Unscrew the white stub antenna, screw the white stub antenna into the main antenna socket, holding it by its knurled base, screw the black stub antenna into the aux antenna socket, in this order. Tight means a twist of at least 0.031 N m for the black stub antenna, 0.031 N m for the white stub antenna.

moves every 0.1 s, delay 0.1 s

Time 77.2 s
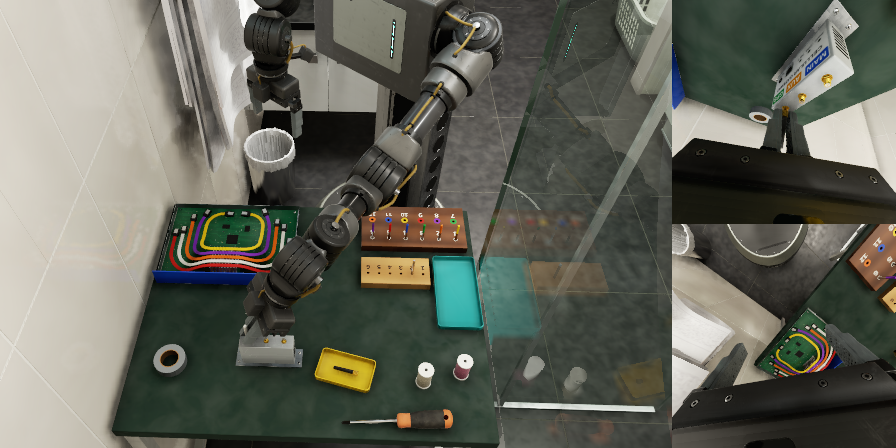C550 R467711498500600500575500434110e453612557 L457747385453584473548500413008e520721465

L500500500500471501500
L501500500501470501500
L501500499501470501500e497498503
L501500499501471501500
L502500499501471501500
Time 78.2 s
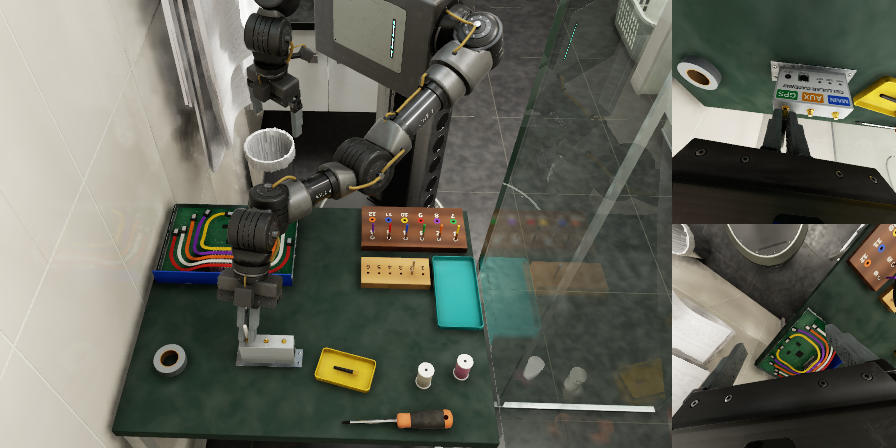C550 R467711498500600500575500434110e453612557 L458747384495584446599500490008e511708468

L500500501500481500500
L500500501500489500500
hold
L500500501501499500500
hold
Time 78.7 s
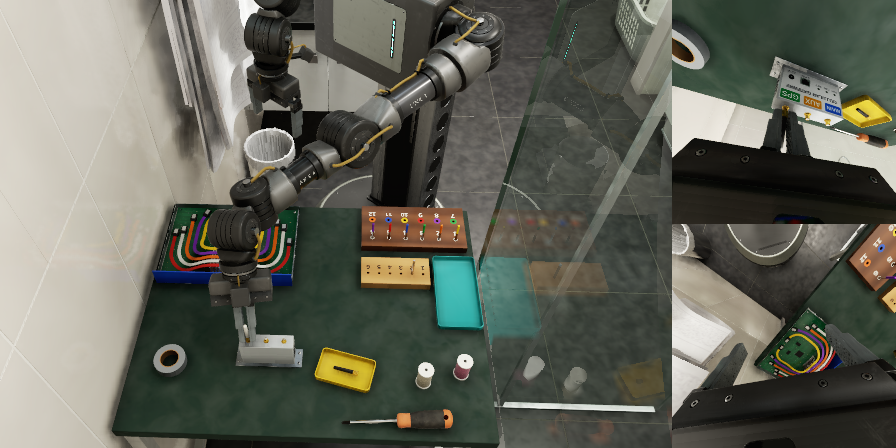C550 R467711498500600500575500434110e453612557 L458747384506584446599500512008e506696469

hold
hold
L500500500500501500512e503508499
L500500500500503500500e506516497
L501500500502509500500e513527494
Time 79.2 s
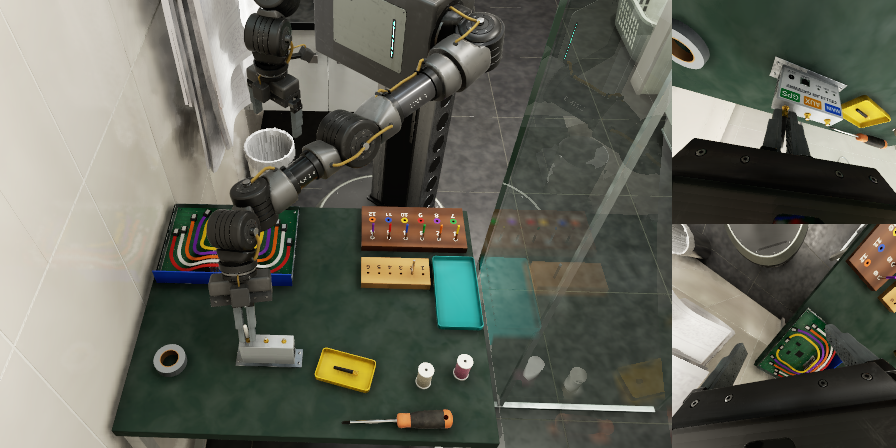C550 R467711498500600500575500434110e453612557 L458747384506584446599500511018e507699469

L502499500503516500500
L502500499503522500500
L501500498503525500500
L499500499504527500500
L498500500504528499500
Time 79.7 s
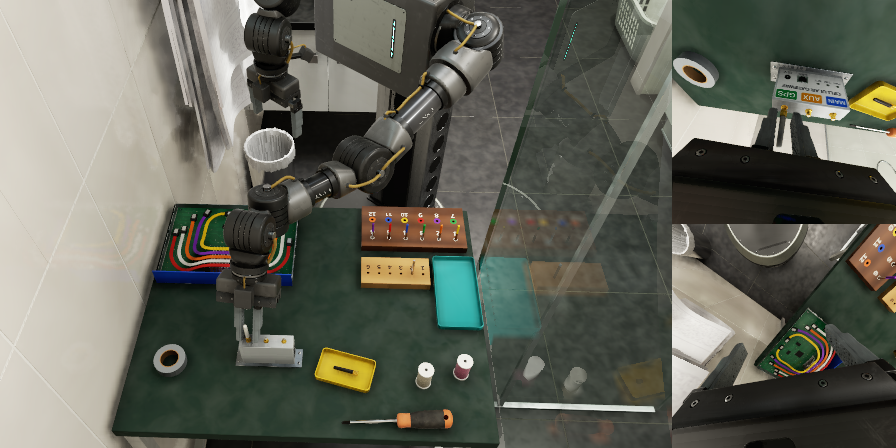C550 R467711498500600500575500434110e453612557 L458747384486587452596500472020e516714465

L498500502503529498500
L498500502503529498500
L497500502503529498500
L497499502503529498500
L498499503503528498500
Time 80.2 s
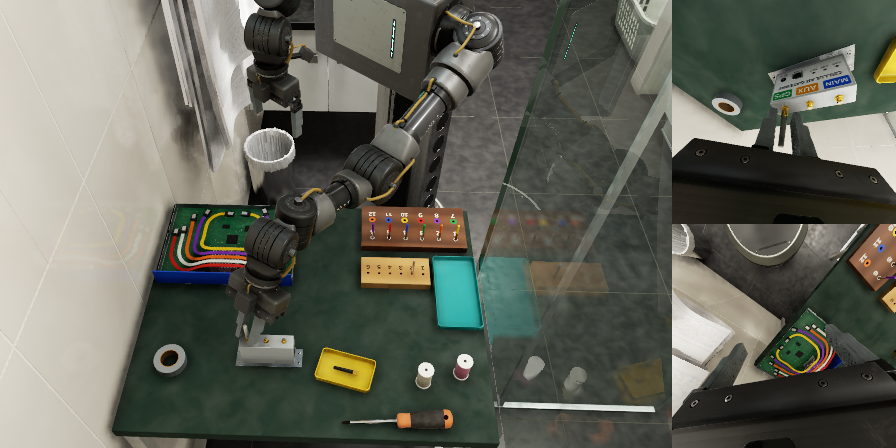C550 R467711498500600500575500434110e453612557 L457747385470590467573499432020e519714462

L499499502503526498500
L500500500502523497500
L501501499501519498500
L501501499501511499500
hold
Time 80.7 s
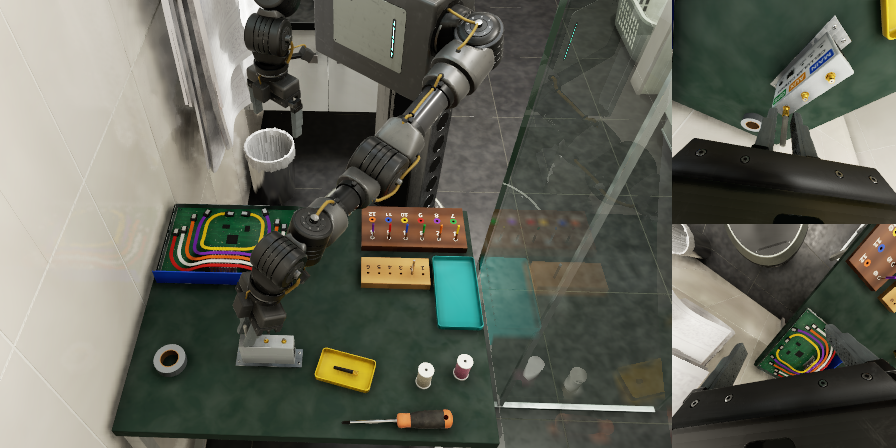C550 R467711498500600500575500434110e453612557 L457747385464592484540500408020e521703456

hold
hold
L500499500500499500480
L500500500500498500500
L500500500500493500500
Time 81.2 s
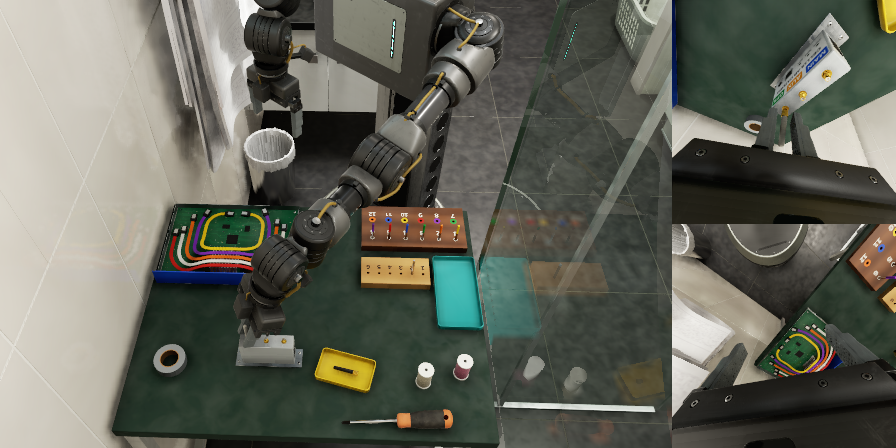C550 R467711498500600500575500434110e453612557 L457747385464592485540500408009e521703456

L500500500500488500500
L500500500500484500500
L500500500500481500500
L500500500500480500500
L500500500500479500500
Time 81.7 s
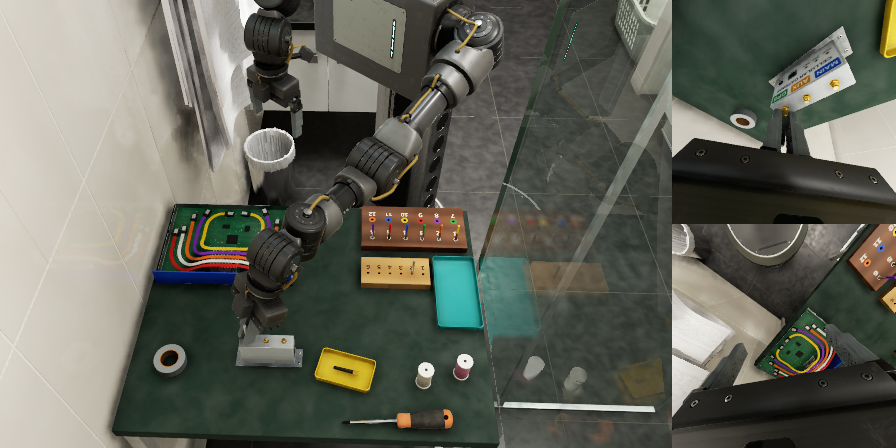C550 R467711498500600500575500434110e453612557 L457747384470592475564500423008e519709460

L501500500500478500500
L501500500500478500500
L501500500501478501500
L501500500501478501500
L501500500500479500500
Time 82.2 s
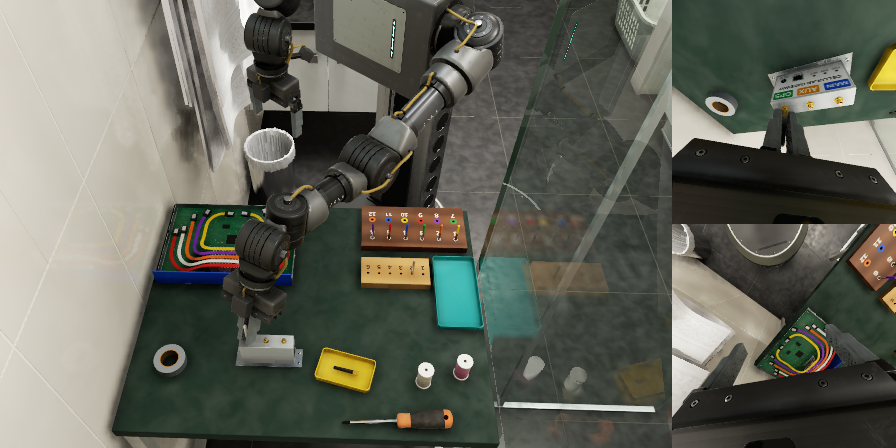C550 R467711498500600500575500434110e453612557 L457747384482592466588500453008e516707462

L501500500500480500500
L501500500500482500500
L501500500501485500500
hold
L500500501500497500500
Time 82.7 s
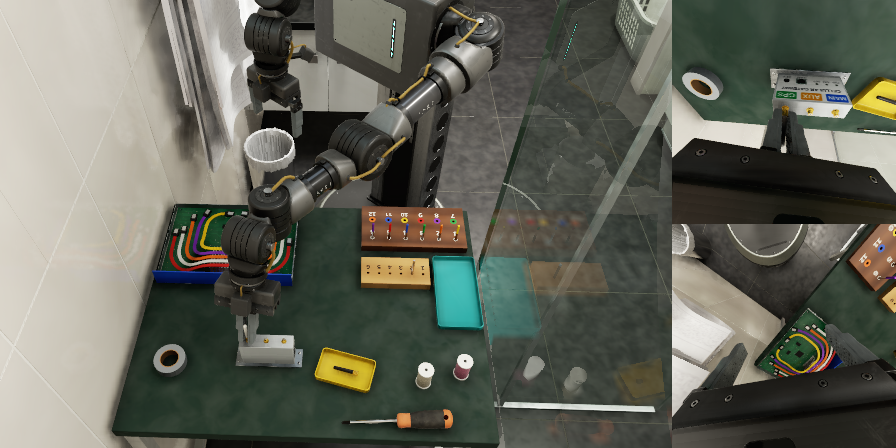C550 R467711498500600500575500434110e453612557 L458747384492592462598500479008e512698463

hold
hold
hold
L500500501501501500512
L500500500501503500500
L500499500500510500500
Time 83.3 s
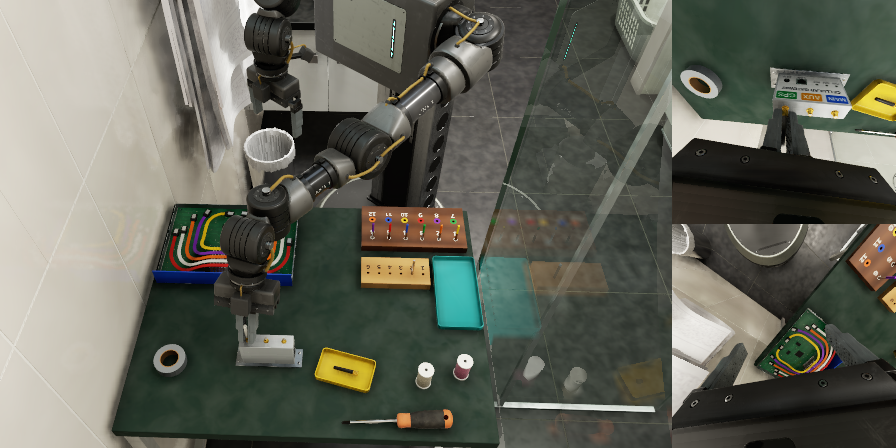C550 R467711498500600500575500434110e453612557 L457747384492592462598500479019e512698463

L500499500500518500500
L500500500500524501500
L500499500500528501500
L499500501500530500500
L499500501500531500500
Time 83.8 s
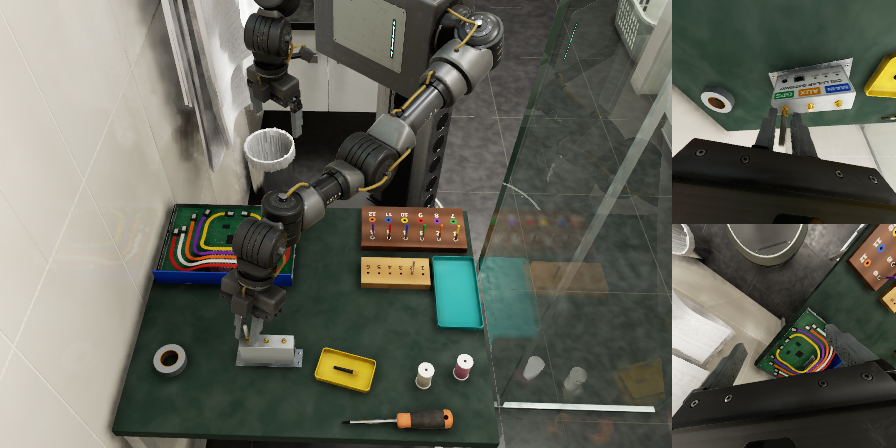C550 R467711498500600500575500434110e453612557 L457747384478592468583500444020e517709462

L498500502500531500500
L498500502500529500500
L499500501500526501500
L500500500500521501500
L501500500500512500500
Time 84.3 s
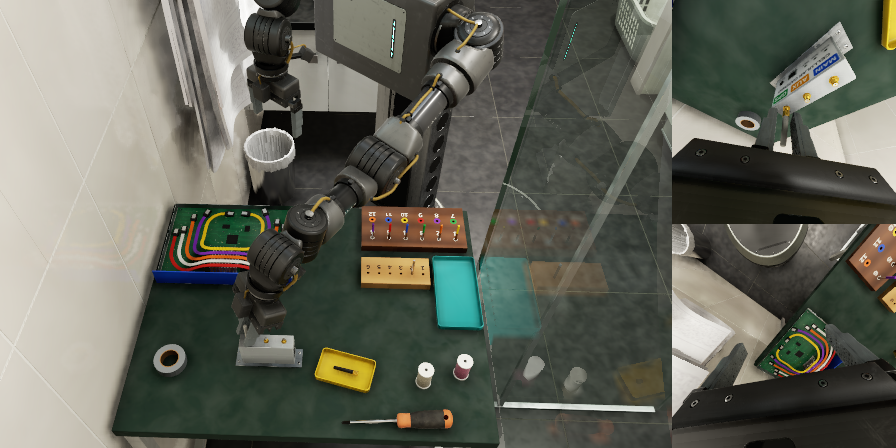C550 R467711498500600500575500434110e453612557 L457747385465592483545500411020e521704457

L500499501500504500500
hold
hold
hold
L500500499500499500480
L500500499500498500500
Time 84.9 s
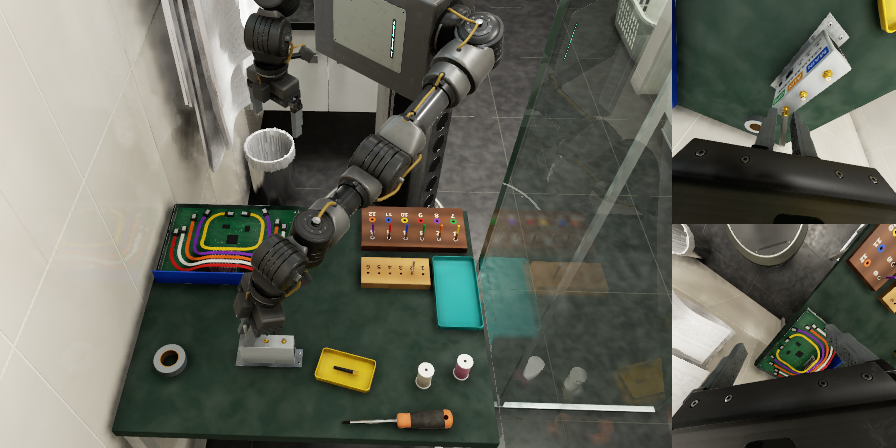C550 R467711498500600500575500434110e453612557 L457747385464592485539500408020e521703457

L500499500500493500500
L500500500500488500500
L500500500500484500500
L500499500500482500500
L500499500500480500500
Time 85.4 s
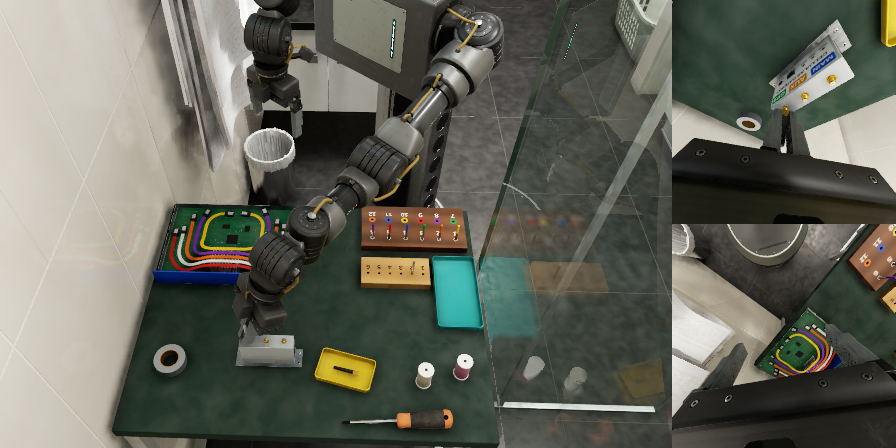C550 R467711498500600500575500434110e453612557 L457747385468592478555500417008e519708459

L501499500500479500500
L501499500500478501500
L501499500501478501500
L501499500501478500500
L501499500500478500500
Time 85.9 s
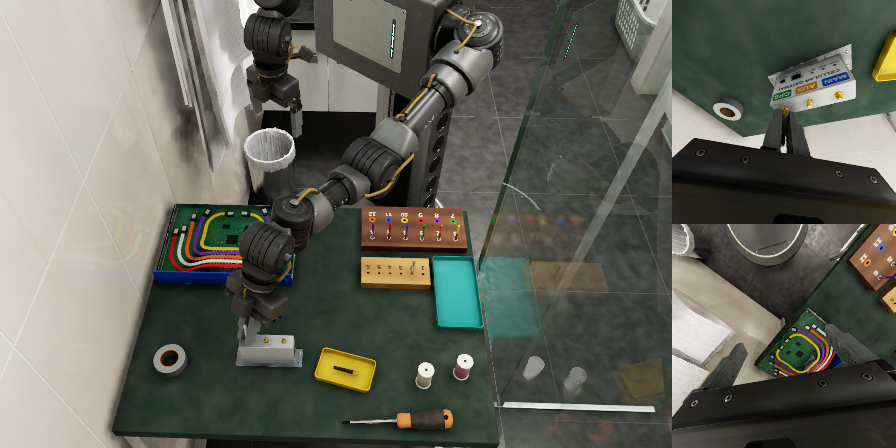C550 R467711498500600500575500434110e453612557 L457747384478592468582500443008e516708462

L501499500500479500500
L501499500500480501500
L501499500500482501500
L501499500501485500500
L501499500501491500500
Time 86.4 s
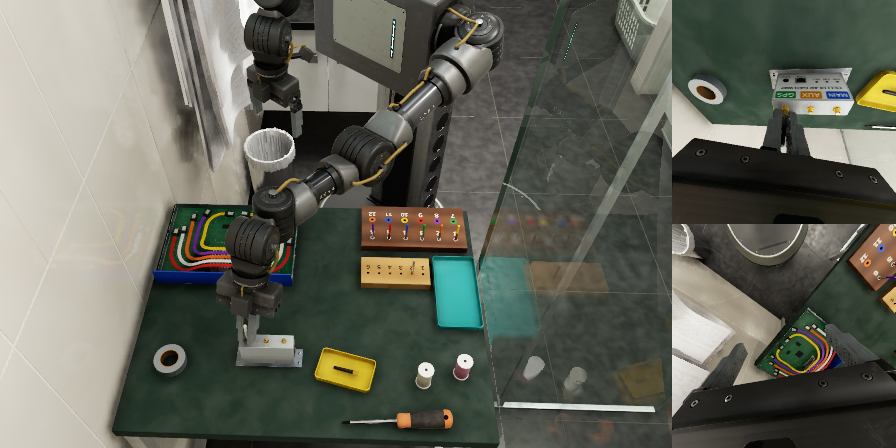C550 R467711498500600500575500434110e453612557 L457747384490592462597500474008e512699463

hold
hold
hold
L500498501
L500497501
hold
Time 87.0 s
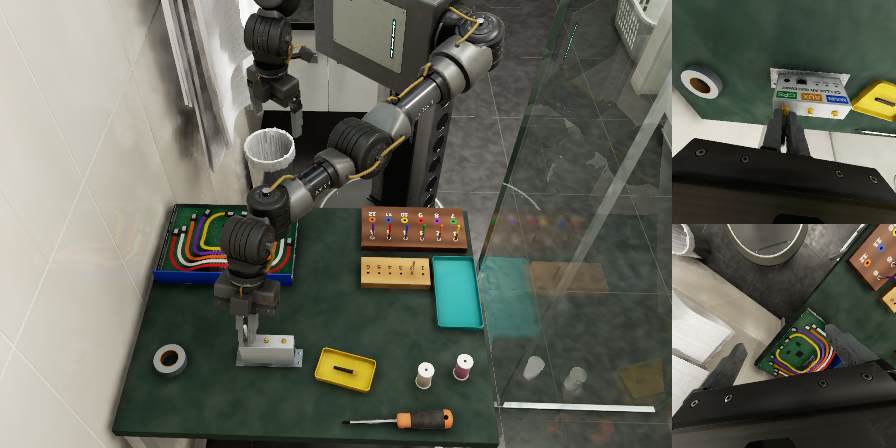C550 R467711498500600500575500434110e453612557 L458747384492592462598500480008e512698463

L500496500
hold
hold
L500498501499501500512
L500500501499503500500
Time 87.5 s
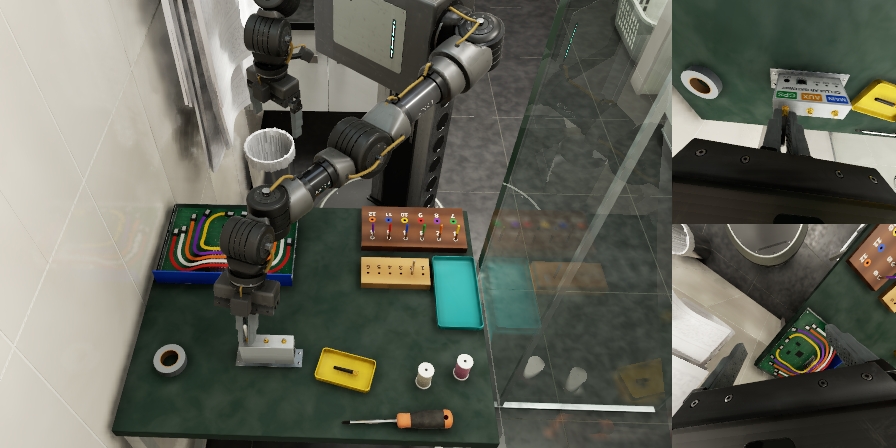C550 R467711498500600500575500434110e453612557 L458747384492592462598500479008e512698463

L500500500500511500500
L501500500500519500500
L500501500500526500500
L499501501500531500500
L498500501500533500500
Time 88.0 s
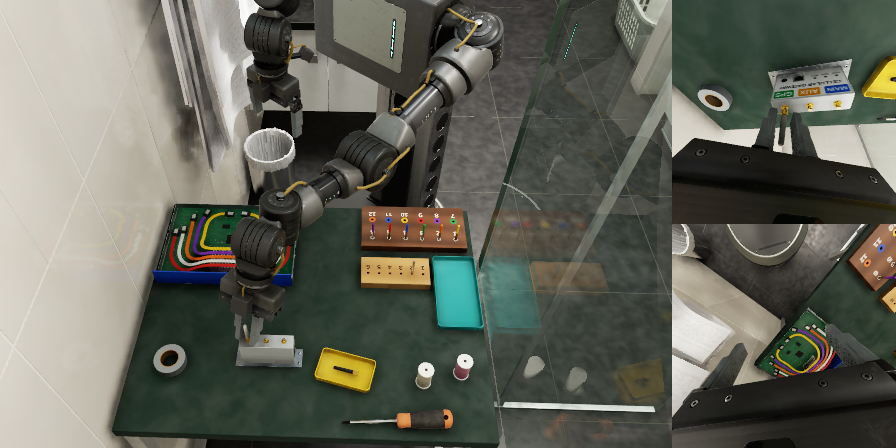C550 R467711498500600500575500434110e453612557 L457747384479592467584500446020e516708462

L499500502500534501500
L499500502501534501500
L499501502501532500500
L499500501500528500500
L500501501500523500500
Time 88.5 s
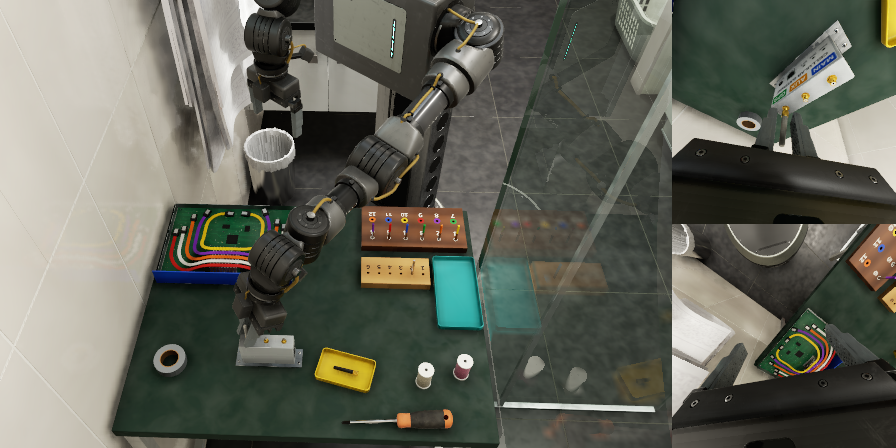C550 R467711498500600500575500434110e453612557 L457747385465592484542500409020e521704457

L500500501500514501500
hold
hold
hold
L500499500500499500480
L500499500500497500500
